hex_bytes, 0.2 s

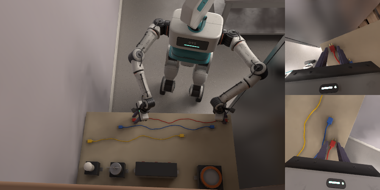R -143 1571 513, -41 91 -9, -23 -1 97, 37. L 475 1571 497, 41 91 -12, -28 0 -96, 37. Base. Camera 1594, -5 91 40, 100 6 0

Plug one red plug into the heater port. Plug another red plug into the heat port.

7EE80182B800800800B637F87FD824800800800B5F800800800
